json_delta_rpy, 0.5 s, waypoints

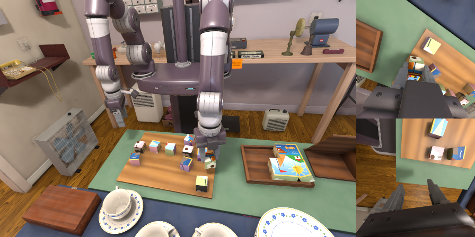R 319 -217 895, -1 -1 -100, 96 29 -1, 60. L 460 179 863, 1 0 -100, 32 -95 0, 38. Base. Camera 894 202 1357, -78 -22 -59, -20 98 -9

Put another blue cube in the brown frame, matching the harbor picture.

{"right": {"position": {"x": 88.6, "y": 167.0, "z": -19.8}, "rotation": {"roll": 0.7, "pitch": -0.3, "yaw": 32.9}}, "left": {"position": {"x": -68.5, "y": 170.4, "z": 8.7}, "rotation": {"roll": 2.8, "pitch": 1.3, "yaw": -11.3}, "grip": 0.29}, "base": {"forward": 0.0, "left": -0.1, "turn_left": 0.0}}
